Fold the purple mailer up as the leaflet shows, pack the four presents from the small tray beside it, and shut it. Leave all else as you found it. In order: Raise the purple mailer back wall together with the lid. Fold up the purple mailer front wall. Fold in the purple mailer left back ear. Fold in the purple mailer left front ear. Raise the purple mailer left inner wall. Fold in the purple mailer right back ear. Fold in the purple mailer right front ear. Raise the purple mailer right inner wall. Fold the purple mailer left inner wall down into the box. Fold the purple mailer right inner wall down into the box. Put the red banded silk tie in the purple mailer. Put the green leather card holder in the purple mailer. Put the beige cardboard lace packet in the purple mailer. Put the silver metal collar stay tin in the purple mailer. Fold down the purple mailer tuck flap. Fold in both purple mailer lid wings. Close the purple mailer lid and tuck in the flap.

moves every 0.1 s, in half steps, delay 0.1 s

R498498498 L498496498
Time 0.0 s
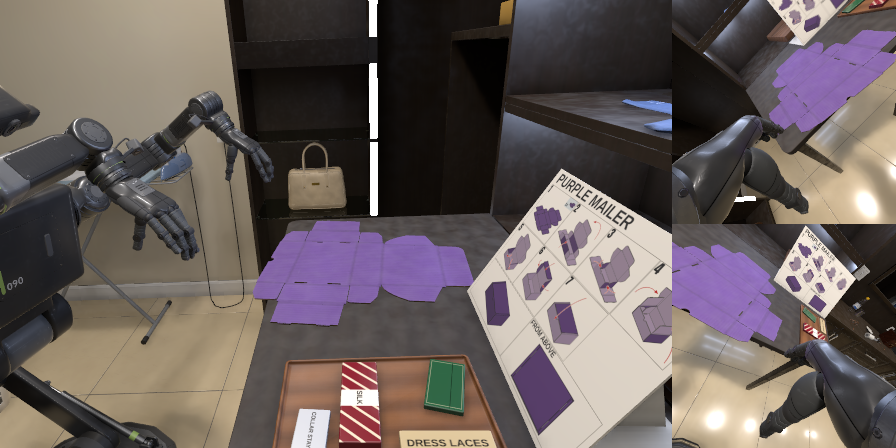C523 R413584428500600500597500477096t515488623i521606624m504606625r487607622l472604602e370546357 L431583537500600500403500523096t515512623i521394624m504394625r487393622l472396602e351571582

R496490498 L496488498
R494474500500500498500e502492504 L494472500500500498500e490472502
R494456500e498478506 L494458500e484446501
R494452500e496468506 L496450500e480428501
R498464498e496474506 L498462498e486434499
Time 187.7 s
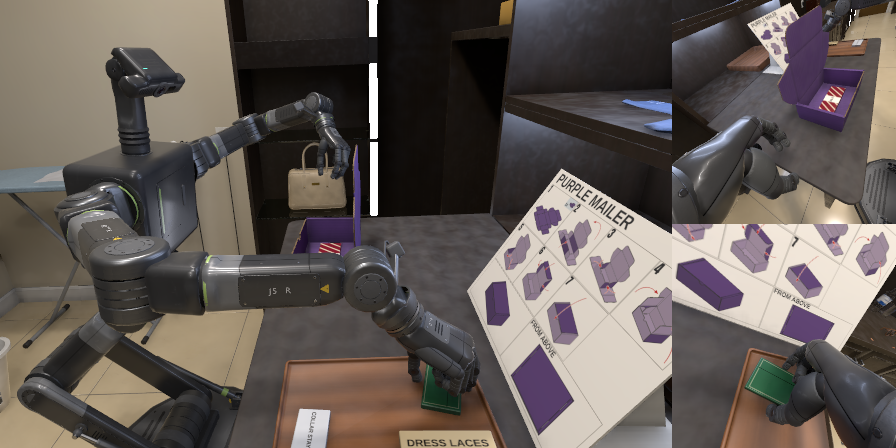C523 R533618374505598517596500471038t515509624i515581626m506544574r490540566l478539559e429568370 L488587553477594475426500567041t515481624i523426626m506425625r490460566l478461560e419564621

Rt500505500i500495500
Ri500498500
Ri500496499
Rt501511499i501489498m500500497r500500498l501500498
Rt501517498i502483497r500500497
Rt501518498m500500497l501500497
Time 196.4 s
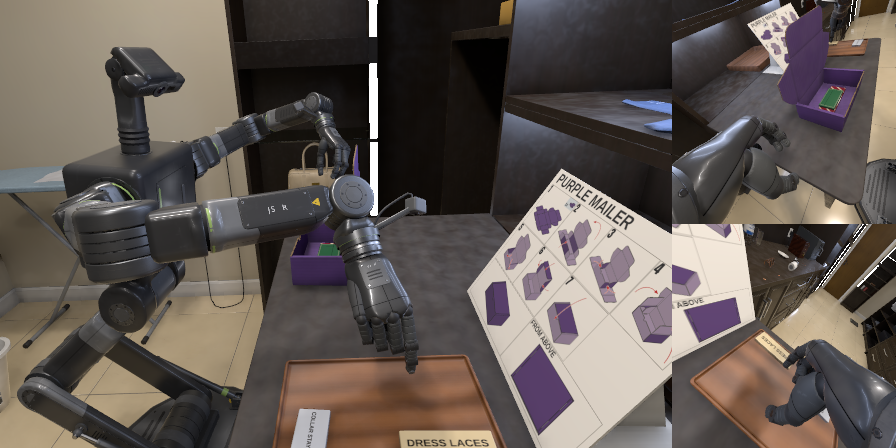C523 R517602370516599500519496402042t515507625i515586626m506543574r490540566l479539559e428555372 L488587553477594475426500567041t515481624i523426626m506425625r490460566l478461560e419564621

R540538409498528499500
R538538417499526498500
R526526443499518498500
hold
R500498500498502499500
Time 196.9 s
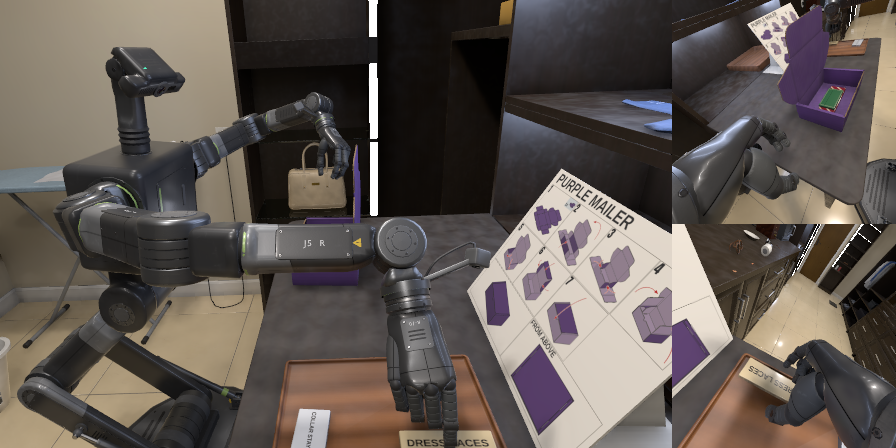C523 R527611349516599496497496400042t515507625i515586626m506543574r490540566l479539559e440563382 L489587553477594475426500567041t515481624i523426626m506425625r490460566l478461560e419564621

hold
R498498501
hold
hold
hold
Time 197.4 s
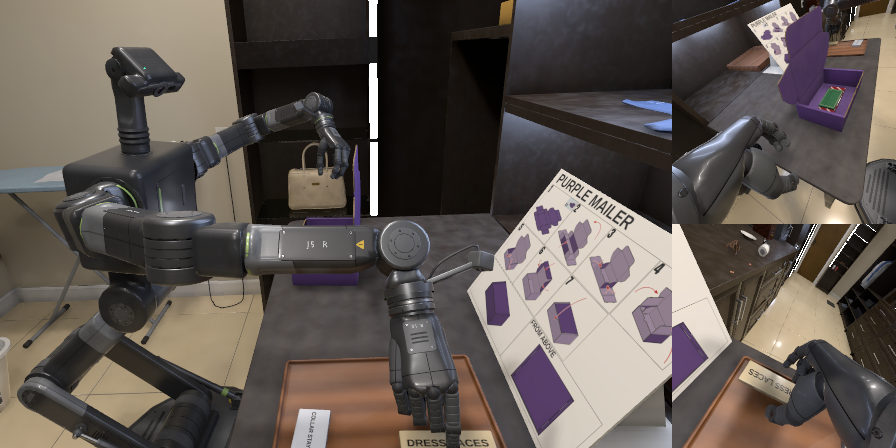C523 R527611349517598495496495400042t515507625i515586626m506543574r490540566l479539559e440563382 L488587553477594475426500567041t515481624i523426626m506425625r490460566l478461560e419564621

hold
R497498503
hold
R498498501
hold
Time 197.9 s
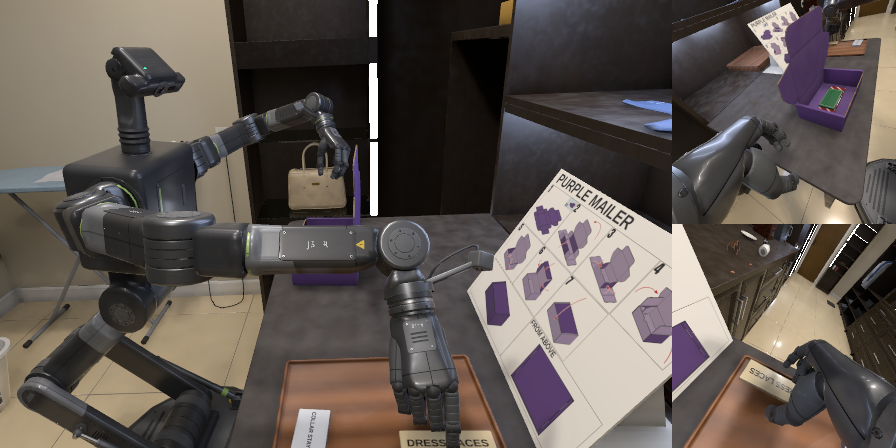C523 R527611349517598494496495400042t515507625i515586626m506543574r490540566l479539559e440563382 L488587553477594475426500567041t515481624i523426626m506425625r490460566l478461560e419564621

hold
R498504499502500499500t500501500i500498500
R499512496506500498500t500504500i500496500
R498516494508500498500i500496500e502502501
R498516494506500498500t500504500i500496500
R498512499504500499500t500504500
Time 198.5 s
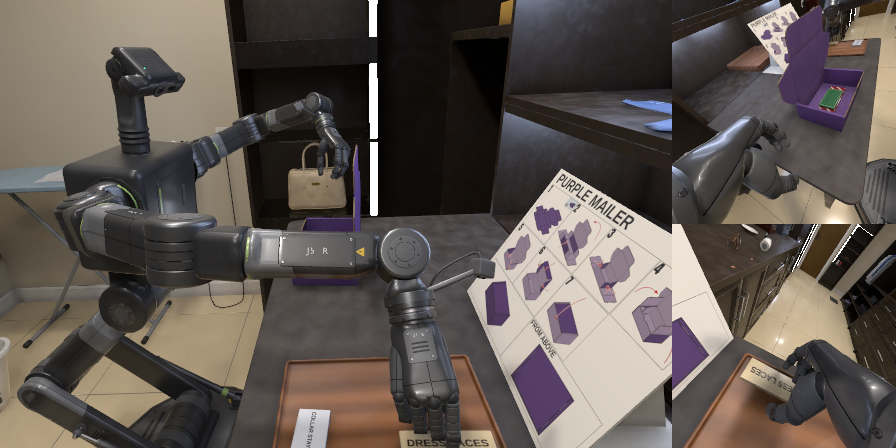C523 R528614348517598498496499400037t515510625i515582626m506543574r490540566l479539559e440564382 L488587553477594475426500567041t515481624i523426626m506425625r490460566l478461560e419564621

R499514502t500506500i500493500m500500499r500500499
R498508509t500501500i500499500m500501500r499500500
R498502517t500504500i500495500m500500499r499500500
R498502523t500499500i500501500m500500501r500500501
R499502521
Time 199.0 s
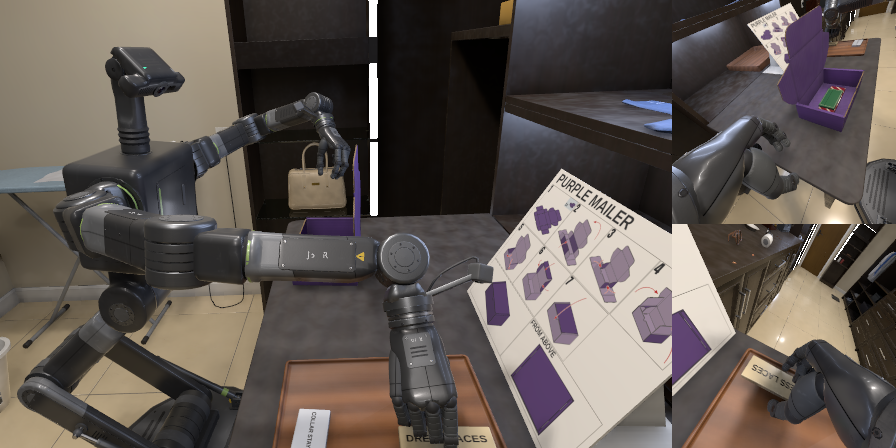C523 R528617351518598499496500400030t515515625i515577626m506544574r489540566l479539559e440564382 L488587553477594475426500567041t515481624i523426626m506425625r490460566l478461560e419564621

R498498509
R498498499
R497502495
R497508497
R498506499
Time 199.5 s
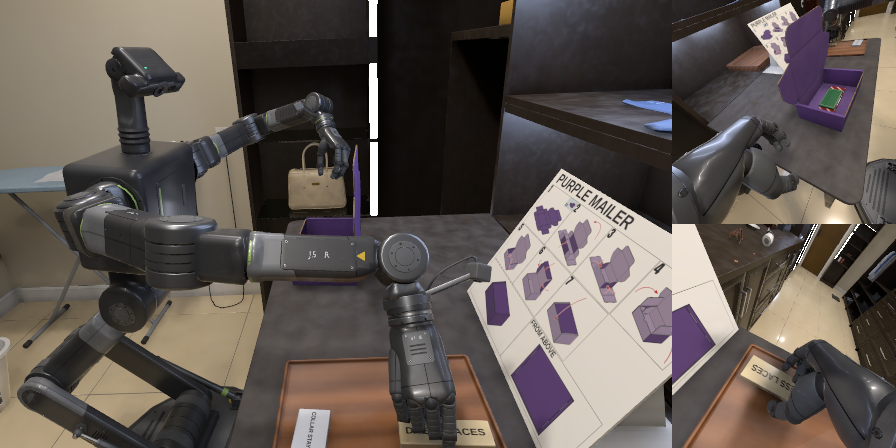C523 R528618352518598499496500400033t515514625i515580626m506544575r490540566l479539559e440565382 L488587553477594475426500567041t515481624i523426626m506425625r490460566l478461560e419564621

hold
R498502501
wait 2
Rt500505500i500495500
hold
Ri500495500
Rt500505500i500494500
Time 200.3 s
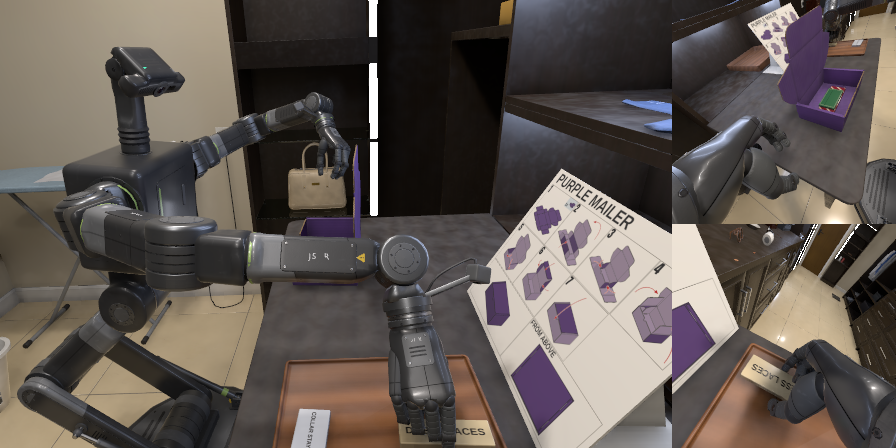C523 R528618352518598500496500400029t515516625i515576626m506544575r490540566l479539559e440565382 L488587553477594475426500567041t515481624i523426626m506425625r490460566l478461560e419564621

Ri500494500
Rt500505500i500494500
Rt500505500i500494500
Rt500502500i500498500
Rt500507499i501492498m500500499r500500499
Rt501514497i502486496m500500497r500500497l500500497
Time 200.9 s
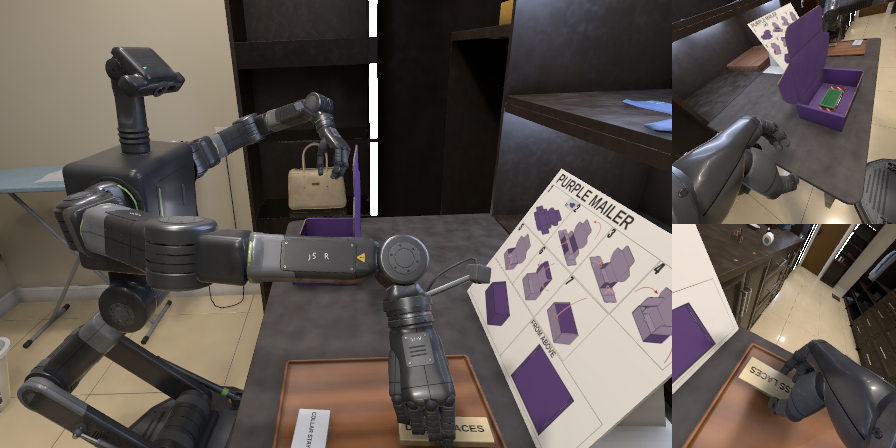C523 R528618352518598499496500400024t515518625i515571626m506544575r490540566l479539559e440565382 L488587553477594475426500567041t515481624i523426626m506425625r490460566l478461560e419564621

Rt501519496i502482495l501500497
Rt501519496m500500497r500500497
Rt501519496m500500497r500500497l501501498
Rm500500497r500500497l501500498
Rm500500497r500500497l500500498
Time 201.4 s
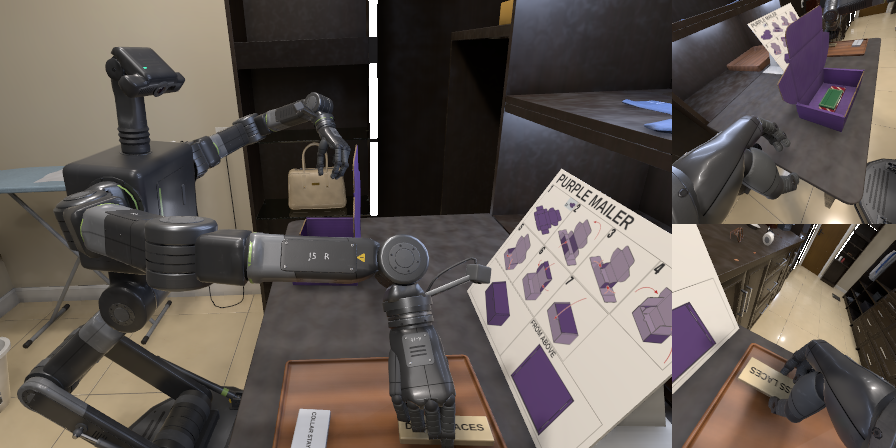C523 R528618352518598500496500400022t515519624i515568625m506544570r490540562l479540556e440565382 L488587553477594475426500567041t515481624i523426626m506425625r490460566l478461560e419564621

Rm500500497r500500497l500500498
hold
R497500497m500500497r500501497l500501498
R497488497
R497470503498498501500m500500497l500501498
R485446529500486500500t501516497i502485496m500501498r500501499
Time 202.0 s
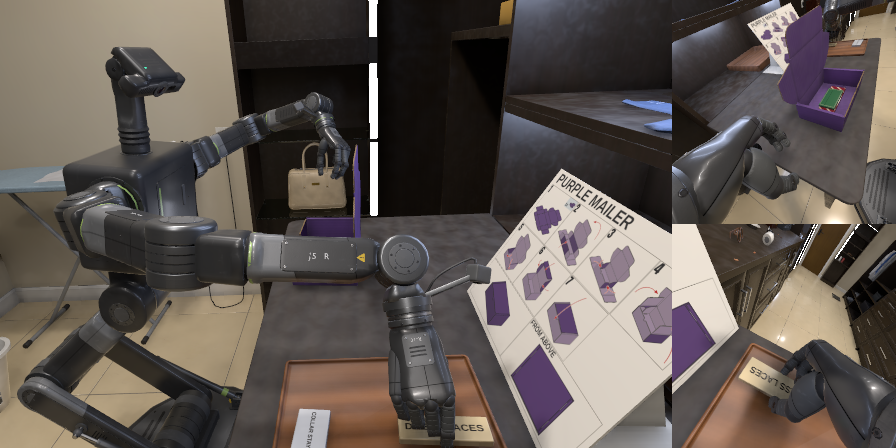C523 R528618352518598500496500400022t515519624i515568625m507544565r490541558l479541552e440565382 L488587553477594475426500567041t515481624i523426626m506425625r490460566l478461560e419564621

R470430558500474500500t500511498i501491498m500501498l500501499
R456432576500464500500t500509499i501492499r499501499e441458450
R451444586500460500500t501511498i502490498r499501499e442464454
R447466587501460502500t501512498i502488497e444478461
R445478587501460502500t501514497i502486496r500501499
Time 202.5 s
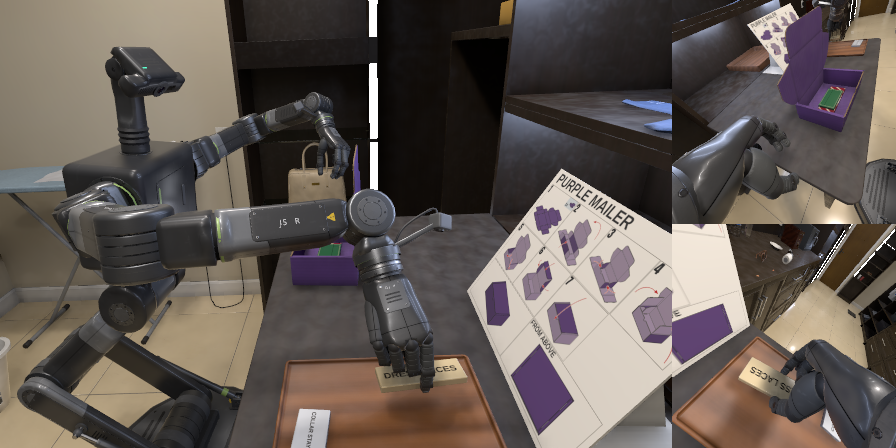C523 R520604366518598503518499402023t515519624i515570626m507545563r490542556l478542551e429556373 L488586553477594475426500567041t515481624i523426626m506425625r490460566l478461560e419564621

R444484585501460502500t502516497i502484496
R444486585502458499500t502518496i502483495
R442486586502458499500t502519496i502482495
R442486586501458502500e464494481
R443486588501460502500
